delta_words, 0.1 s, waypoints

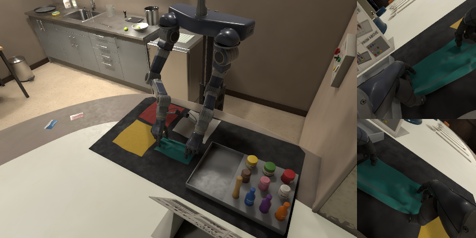R -128 973 893, 14 99 -1, -49 6 -87, 43, tips 15 9 125, 15 91 124, 6 43 74, -10 40 66, -21 39 60. L 26 972 803, -7 99 11, 52 -6 85, 44, tips 14 -9 124, 15 -92 125, 6 -43 74, -10 -40 66, -22 -39 59. Base. Camera 989, -3 67 74, 100 4 0

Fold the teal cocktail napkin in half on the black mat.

R left 2 down 3 near 1 tipaway 0 open 2t500500500i500505500m500500499r500500500l501500499 L left 2 down 3 near 2 tipaway 0 open 2t500500500i500497500m500500500r500500500l500501499 B500500500
